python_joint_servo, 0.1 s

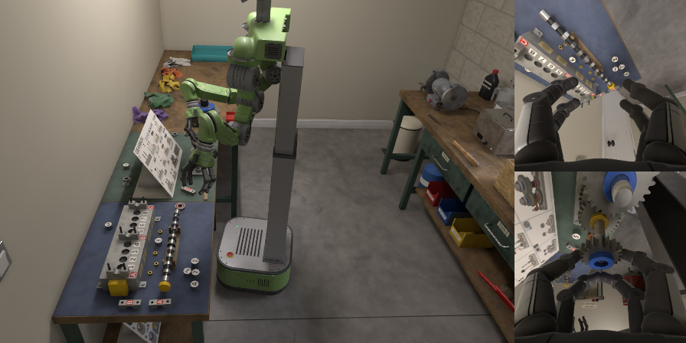R joints -18 -36 72 70 161 141 -55, 328 26 995, -27 48 -83, -87 -49 0, 52, tips 19 -33 146, 18 35 146, -18 5 141, -18 -5 142. L joints 75 -32 74 90 129 143 24, 202 572 1107, 17 33 -93, -88 47 0, 64, tips 18 40 146, 18 -40 147, -18 -40 146, -18 40 147. Torso joints 823. Base. Camera -120 1704 2023, 7 -81 -58, -99 -11 5
right.servo_j([-0.312, -0.629, 1.250, 1.221, 2.804, 2.456, -0.965])
right.gripper.move(0.052)
right.move_thumb(0.019, -0.033, 0.146)
right.move_index(0.018, 0.035, 0.146)
right.move_middle(-0.018, 0.005, 0.141)
right.move_ring(-0.018, -0.005, 0.142)
left.servo_j([1.310, -0.562, 1.288, 1.572, 2.253, 2.490, 0.413])
left.gripper.move(0.064)
left.move_thumb(0.018, 0.040, 0.146)
left.move_index(0.018, -0.040, 0.147)
left.move_middle(-0.018, -0.040, 0.146)
left.move_ring(-0.018, 0.040, 0.147)
torso.move(0.823)
base.move(0.000, 0.000, 0.000)

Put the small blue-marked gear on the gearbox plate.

right.servo_j([-0.327, -0.611, 1.221, 1.210, 2.807, 2.422, -0.950])
right.gripper.move(0.037)
right.move_thumb(0.018, -0.001, 0.135)
right.move_index(0.021, -0.012, 0.125)
right.move_middle(-0.018, -0.021, 0.125)
right.move_ring(-0.018, 0.021, 0.125)
left.move_index(0.018, -0.041, 0.147)
left.move_middle(-0.018, -0.041, 0.146)
left.move_ring(-0.018, 0.041, 0.147)
